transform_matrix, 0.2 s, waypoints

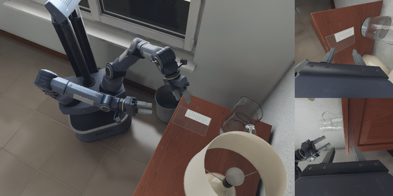R 497 300 804, 45 89 0, 0 -1 -100, 58. L 557 443 916, 49 25 -83, 74 38 55, 58. Camera 1060 141 1808, -53 14 -84, 29 96 -3
right matrix: 0.892 0.005 0.452 0.497 -0.452 -0.005 0.892 0.300 0.006 -1.000 -0.002 0.804; gripper: 0.058
left matrix: -0.460 0.741 0.489 0.557 0.888 0.384 0.253 0.443 -0.001 0.551 -0.835 0.916; gripper: 0.058

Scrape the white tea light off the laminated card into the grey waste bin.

done
